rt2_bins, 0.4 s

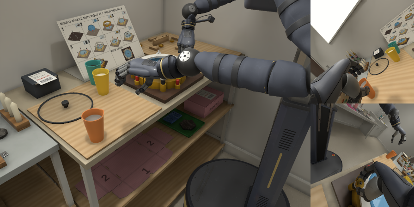R 365 -110 903, -1 0 -100, -33 94 0, 20, tips 14 26 124, 24 62 125, 6 61 125, -10 42 56, -22 42 51. L 374 354 999, 50 7 -87, -86 -11 -50, 44, tips 15 -18 124, 21 -76 125, 4 -77 125, -12 -77 121, -27 -78 109. Base. Camera -29 913 1396, 41 -72 -56, -87 -49 -1

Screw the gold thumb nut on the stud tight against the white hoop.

0 128 128 128 128 128 49 240 128 128 128 128 128 128 128 128 128 128 128 128 128 128 128 128 128 128 128 128 128 139 128 128 128 128 128 128 128 128 128 128 128 128 128 128 128 128 128 128
